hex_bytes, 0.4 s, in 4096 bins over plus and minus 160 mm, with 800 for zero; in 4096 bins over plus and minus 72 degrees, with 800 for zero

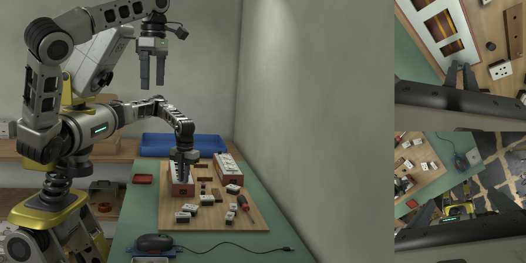R -115 99 1026, 0 100 0, -22 0 -98, 110. L -31 508 1420, 0 100 0, 86 0 -52, 13. Base. Camera 1390, 1 22 98, 100 -5 0

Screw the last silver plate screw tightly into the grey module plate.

8008008008008008000008007FF800802800248E0D800800800
